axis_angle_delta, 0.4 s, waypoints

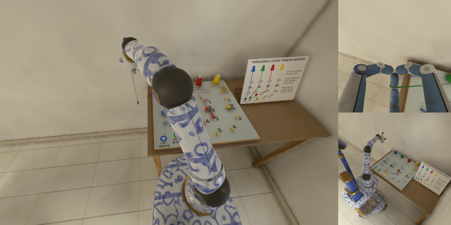R 710 290 1038, 69 22 -69, -7 -93 -37, 8, tips 0 -12 132, 10 6 132, -10 6 133. Base. Head -6 51. Camera 15 143 1430, 62 -7 -78, -11 -99 0

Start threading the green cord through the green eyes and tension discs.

position: -0.2 1.3 3.1; rotation: 0.10 0.12 0.99 0.5; gripper: 0.8; thumb: 0.0 0.0 0.0; index: 0.0 0.0 0.0; middle: 0.0 0.0 0.1
base: 0.0 0.0 0.0
head: 0.1 0.0
